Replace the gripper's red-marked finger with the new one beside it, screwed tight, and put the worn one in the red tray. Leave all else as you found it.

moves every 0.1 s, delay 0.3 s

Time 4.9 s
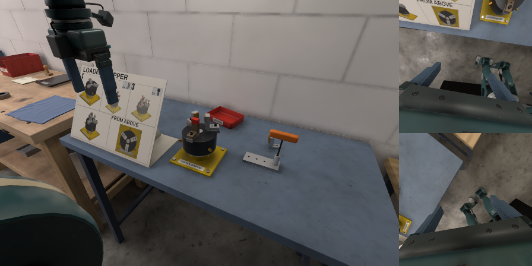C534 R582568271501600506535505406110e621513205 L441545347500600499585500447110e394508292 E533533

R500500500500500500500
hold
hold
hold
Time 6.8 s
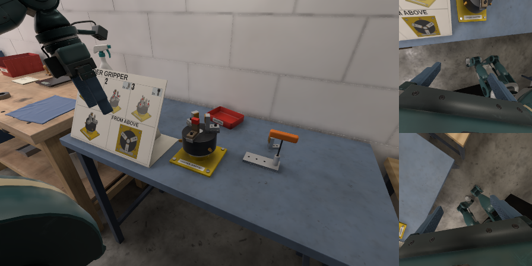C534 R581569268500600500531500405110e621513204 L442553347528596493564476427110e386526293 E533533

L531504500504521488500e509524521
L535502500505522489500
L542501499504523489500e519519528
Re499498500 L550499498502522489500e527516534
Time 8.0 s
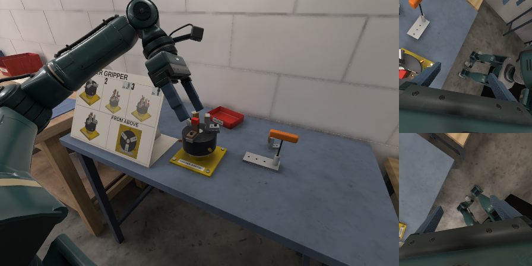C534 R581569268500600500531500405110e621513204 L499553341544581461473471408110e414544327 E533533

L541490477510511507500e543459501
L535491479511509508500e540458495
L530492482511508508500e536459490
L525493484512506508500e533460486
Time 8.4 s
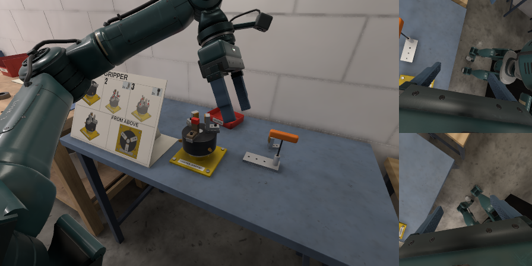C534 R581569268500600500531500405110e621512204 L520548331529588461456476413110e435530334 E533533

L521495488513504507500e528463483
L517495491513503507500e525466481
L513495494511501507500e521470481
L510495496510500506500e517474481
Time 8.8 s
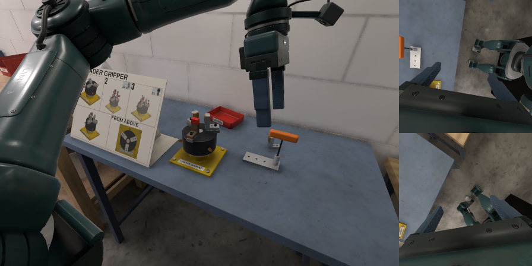C534 R581569268500600500531500405110e621512204 L533545324514596475449485415110e451513330 E533533

L508495498510500504500e514478482
L506495500509500503500e511483484
L504496500507500503500e509486487
L503497500504500502500e507490490
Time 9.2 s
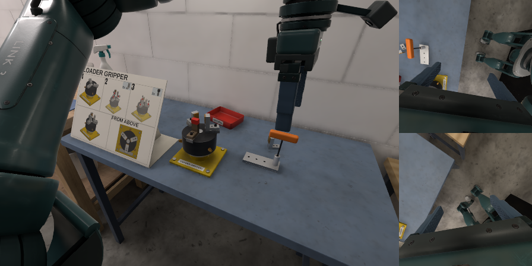C534 R581569268500600500531500405110e621512204 L538543322504599490449494414110e460500323 E533533

L501498500503500501500
hold
L500500500
hold
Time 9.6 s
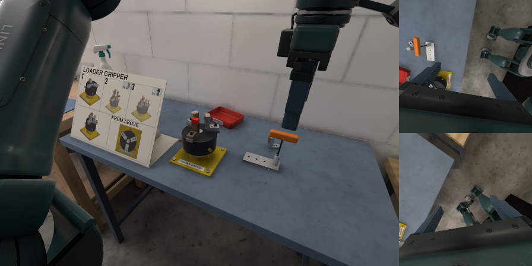C534 R581569268500600500531500405110e621512204 L540541322500600499449500414110e464494317 E533533

hold
B502501500
B508506502
B518514504
B529522506
B538528507
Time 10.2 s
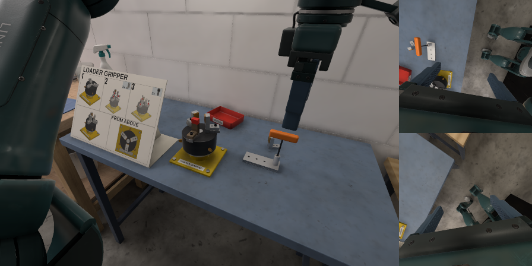C534 R581569268500600500531500405110e621513204 L540541322500600500449500414110e464493317 E533533

B543531508
B545533509
B543532509
B538529508
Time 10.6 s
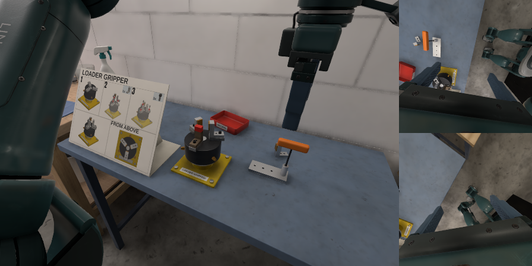C534 R581569268500600500531500405110e621513204 L540541322500600500449501414110e464493316 E533533

B531523506
B521515504
B510507502
hold
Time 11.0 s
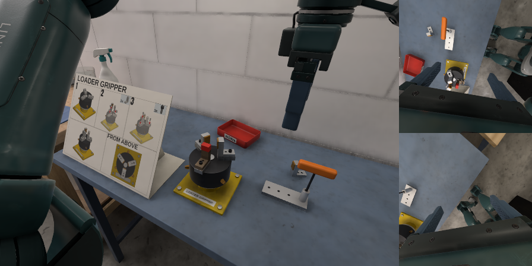C534 R581569268500600500531500405110e621512204 L540541322500600500449500414110e464493316 E533533

hold
hold
hold
hold
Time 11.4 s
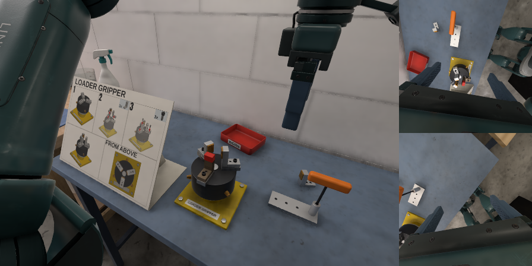C534 R581569268500600500531500405110e621512204 L540541322500600500449500414110e464493316 E533533

hold
L506507501500500500460
L514516502500500500460
L523526503500500500460
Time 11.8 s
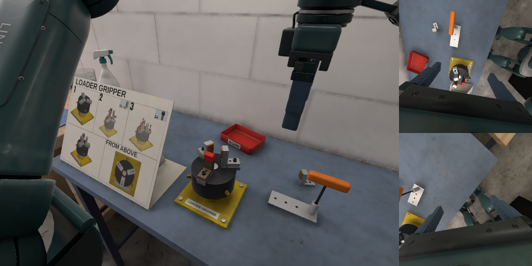C534 R581569268500600500531500405110e621513204 L540541322500600500449500414110e464493316 E533533

L528532504500500500460
L531536505500500500460e531515502
L532537505500500500460e533517500
L533537504500500500466e534520500
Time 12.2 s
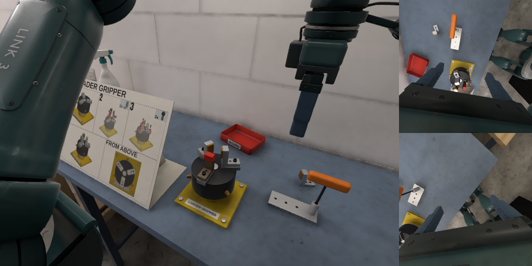C534 R581569268500600500531500405110e621513204 L545547322500600500449500414092e469496318 E533533

L533537505e534523499
L532536505e532523497
L529534504e530524496
L524527503e524520496
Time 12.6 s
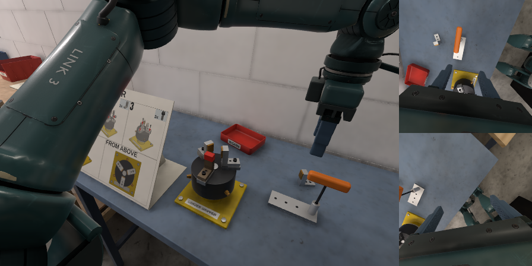C534 R581569268500600500531500405110e621512204 L558562324500600500449500414056e483503318 E533533

L516518503
L508509502
hold
hold
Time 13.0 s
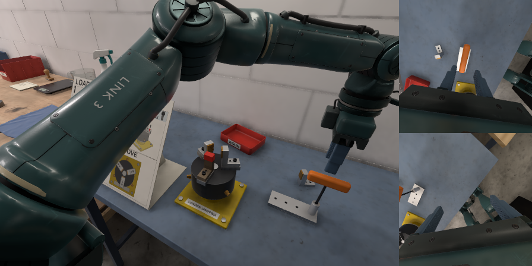C534 R581569268500600500531500405110e621512204 L570576326500600500449499414040e496513317 E533533

hold
hold
L500508500500499500492
L499517499
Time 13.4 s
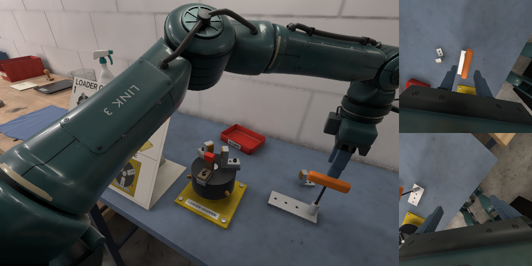C534 R581569268500600500531500405110e621513204 L572579327500600500449500414040e498515317 E533533

L499525499
L499527500
L499530500e502511503
L499529499500499500500e502510502
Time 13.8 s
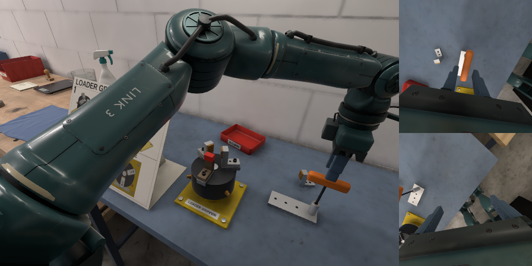C534 R581569268500600500531500405110e621513204 L572583326500600500449500414032e498516317 E533533

L499524499e502509502
L499518499e502508502
L499510500e500505502
L500504500e500502501
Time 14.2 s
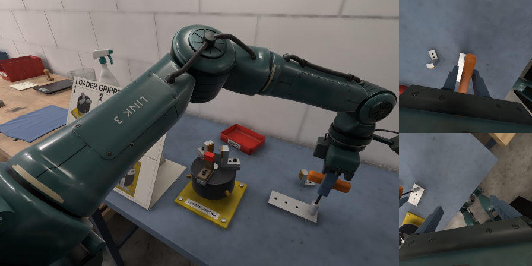C534 R581569268500600500531500405110e621513204 L572594326500600500450500413032e499521319 E533533

Le500499500
L500500500500500500468
hold
hold
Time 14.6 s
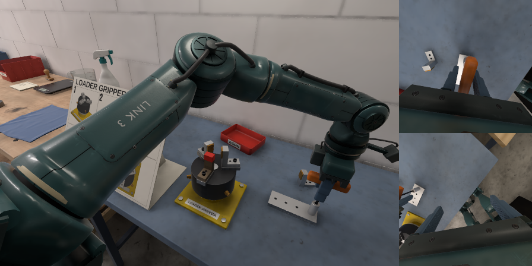C534 R581569268500600500531500405110e621513204 L571599326500600500450500413032e499523320 E533533

hold
hold
hold
hold
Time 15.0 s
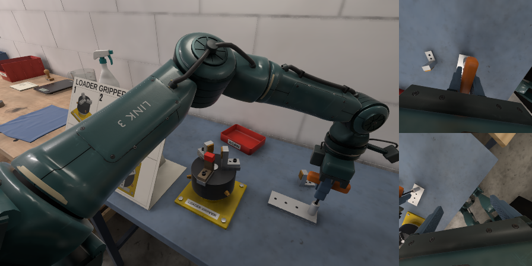C534 R581569268500600500531500405110e621513204 L571599326500600500450500413018e499523319 E533533

hold
L500489500
L500479500
L500471500
L500468500
L498466501500501500500e495483495
L494467501499505500500e492483497
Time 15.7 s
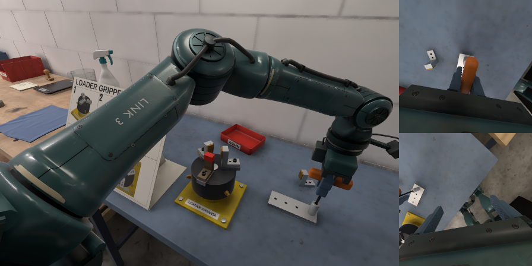C534 R581569268500600500531500405110e621513204 L571595326500600500450500413018e498521319 E533533

L483470501500514500500e481483504
L471472502500523500500e470482510
L460475503500531500500e459483514
L453477504500537500500e453487516
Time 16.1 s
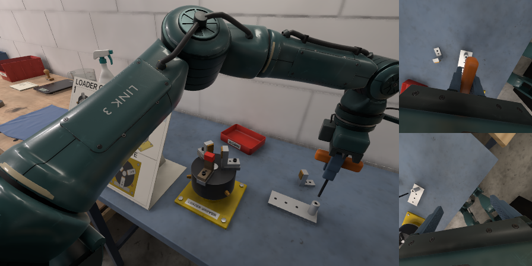C534 R581569268500600500531500405110e621513204 L570581326500600500448500415018e496515318 E533533

L451478504500540500500e450491515
L450478504500540500500e450494512
L450479504500540500500e451496509
L449479504500540501500
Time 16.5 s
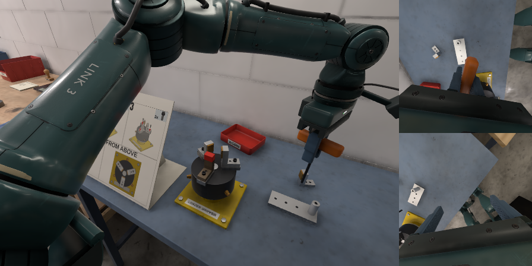C534 R581569268500600500531500405110e621513204 L558571327500600500422500438018e480508323 E533533

L450479504501540501500
L449481504501541500500
L448484504500542500500e451509501
L448489505500542500500e453511498
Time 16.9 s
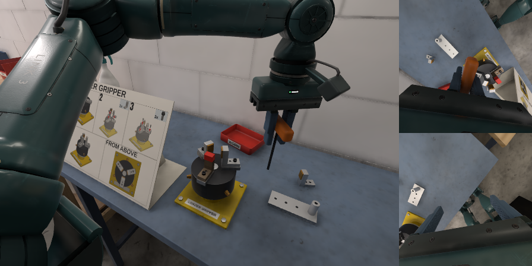C534 R581569268500600500531500405110e621512204 L537562329501600500400501491018e458506327 E533533

L452498504500539501500
L459508503500534501500
L475516502500521501500
L491519501
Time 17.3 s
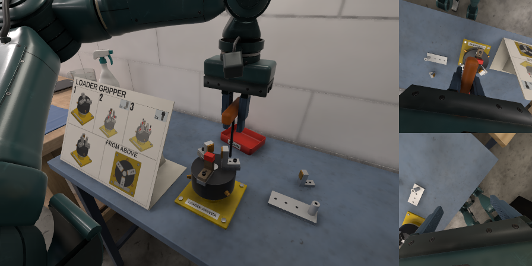C534 R581569268500600500531500405110e621513204 L513554331501600500416501555018e438510328 E533533

L499514500
hold
hold
hold
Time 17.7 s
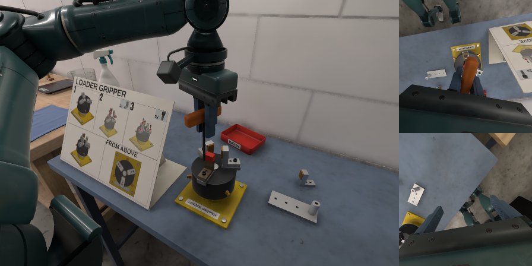C534 R581569268500600500531500405110e621513204 L501559331500600500438500579018e427517327 E533533

hold
L500508499499478500500e498497498
L500515498499459500500e497498498
L499515499500467500500
L500511500500487500500
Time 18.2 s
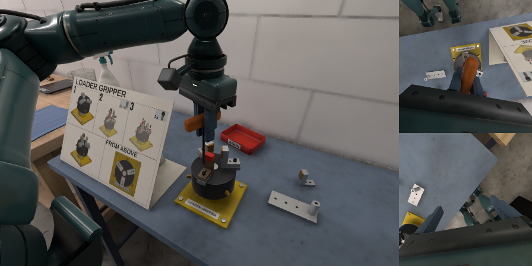C534 R581569268500600500531500405110e621513204 L501561331500600500438500579018e427518328 E533533

L500509500
L500508500500496500500
L499505500500477501500
L499502500499456501500e500493497
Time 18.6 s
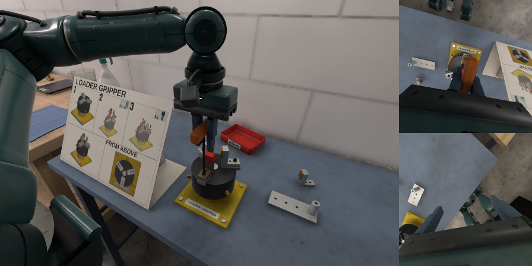C534 R581569268500600500531500405110e621513204 L501566331500600499412501548018e426518327 E533533

L499503500499444501500
L499503500499441500500
L499503500499442500500e499493496
L499502500499442500500
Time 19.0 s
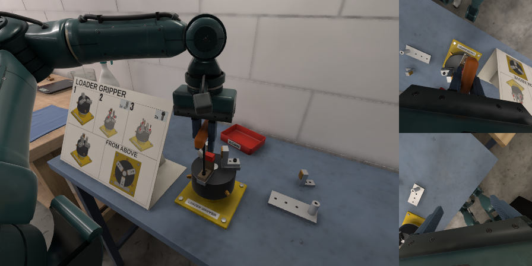C534 R581569268500600500531500405110e621513204 L501568331500600500402500518018e426518327 E533533

L499502499499442501500
L500502499499446501500e500492496
L500497499499467500500
L500493500500494500500
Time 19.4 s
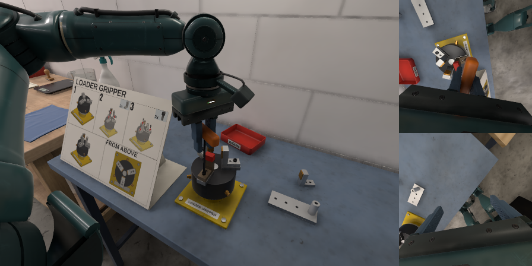C534 R581569268500600500531500405110e621513204 L501568331500600500415500448018e425514325 E533533

L501490500500524499500
L501492500500546499500e501504503
L501494501500557500500e502504503
L501494501501559500500e502504503
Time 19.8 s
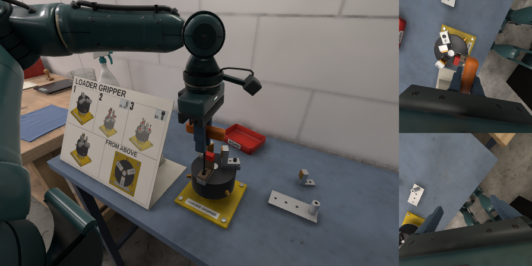C534 R581568268500600500531500405110e621512204 L500567331500600499459499409018e425512324 E533533

L501494500501559499500e502506504
L501493500501558499500e502506504
L501494500501559500500e502506504
L501494499501559500500e503505503
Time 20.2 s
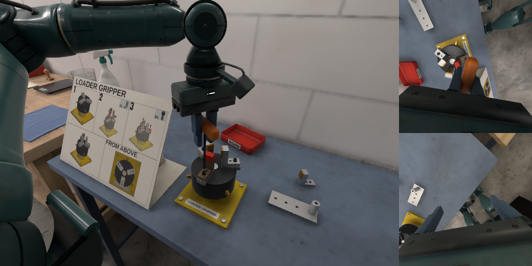C534 R581569268500600500531500405110e621512204 L501564331500600499407499463018e426514325 E533533

L501496499500559500500e502506503
L501499499500555499500e501506503
L500500499500536499500
hold
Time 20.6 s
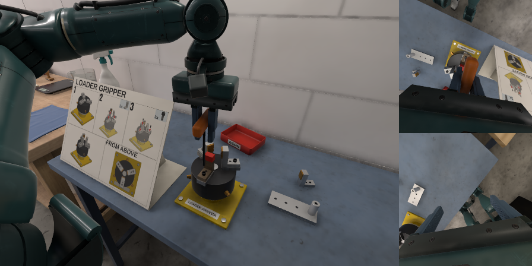C534 R581569268500600500531500405110e621513204 L501562331500600500406500535018e427517327 E533533

L500500500500502500500
hold
hold
hold
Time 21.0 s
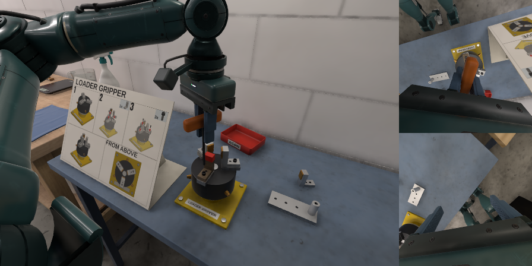C534 R581569268500600500531500405110e621513204 L501561331500600499446501584018e427518328 E533533

L500508500
L500515500
L499516500
L500511501
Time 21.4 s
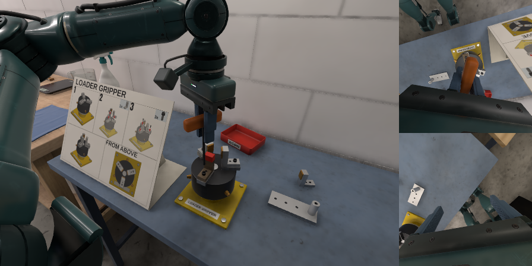C534 R581569268500600500531500405110e621513204 L501561331500600499446501584018e427518328 E533533

L500509500
L500508500500497500500
L500505500500476500500
L500503501500453501500e500495498
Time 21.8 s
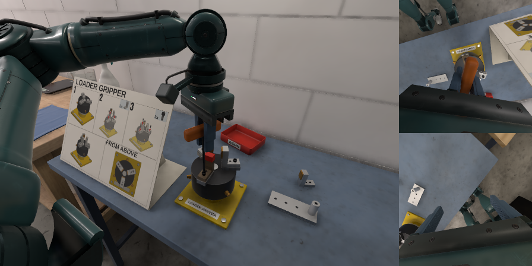C534 R581569268500600500531500405110e621513204 L501567331500600499446501584018e426521329 E533533

L499503501499441501500
L499503501499438501500e498492496
L499503500499438500500
L499503500499438500500e499492496
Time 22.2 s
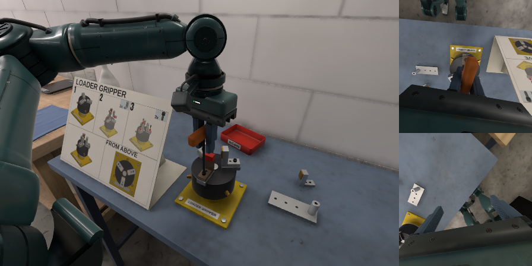C534 R581569268500600500531500405110e621512204 L501568331500600500415500553018e426520328 E533533

L499503500499438500500
L499503500499438501500e500492496
L500503499499438501500
L500503499499438500500e500491496
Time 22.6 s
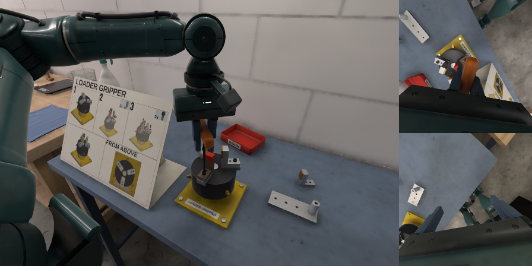C534 R581569268500600500531500405110e621512204 L501568331500600500402500478018e425517327 E533533

L500503499499438500500
L500503499499438500500e500491495
L500503499499439501500
L500503499499437500500e501490494
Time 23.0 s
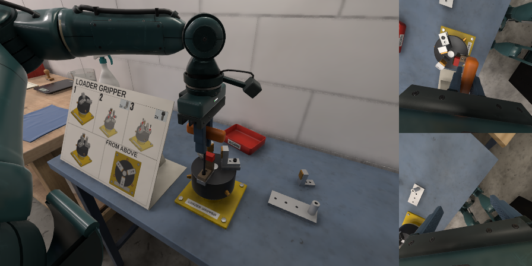C534 R581569268500600500531500405110e621513204 L500568331500600500466500406018e425514325 E533533

L500503499499437500500
L500503499499438500500
L501503499499438501500e502497499
L501503499499439501500
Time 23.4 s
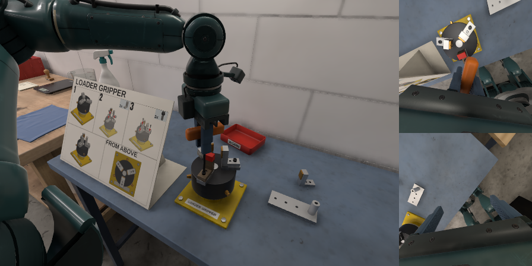C534 R581569268500600500531500405110e621512204 L500568331500600500541500409018e425510323 E533533

L501503500498438500500e501502502
L501503500499438500500
L501503500499438500500e500502502
L501503500499438500500
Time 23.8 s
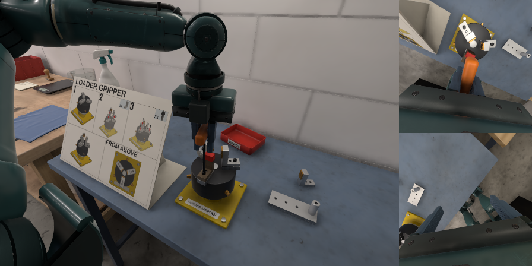C534 R581568268500600500531500405110e621512204 L501568330500600500597500474018e426507322 E533533

L501503500498438500500
L501503500499442500500
L501503500499462500500
L500503500499485500500
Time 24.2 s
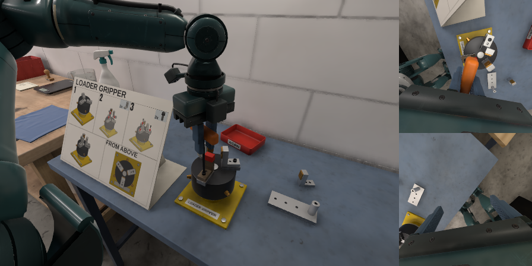C534 R581569268500600500531500405110e621513204 L501568330500600500574500567018e426507322 E533533

hold
hold
L500498500500502500500
L500494499500508500500e500497498
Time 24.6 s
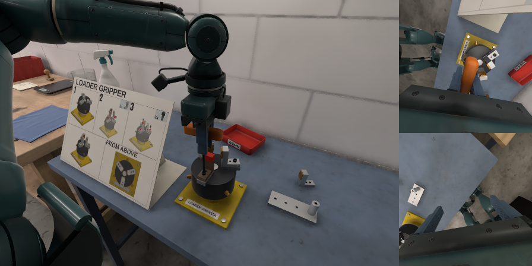C534 R581569268500600500531500405110e621513204 L501568330500600500538500592018e427505321 E533533

L500494499500528500500e499501500
L499497499500548500500e498507504
L499499500500559500500
L499500500501560499500
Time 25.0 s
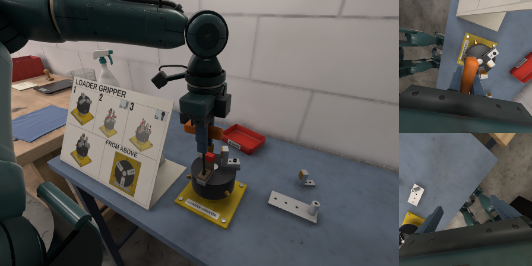C534 R581569268500600500531500405110e621513204 L501567330500600500542500591018e427505320 E533533

L499500500501560499500e497511505
L498500500501561500500
L499500500500561500500e499508504
L499500501500561500500
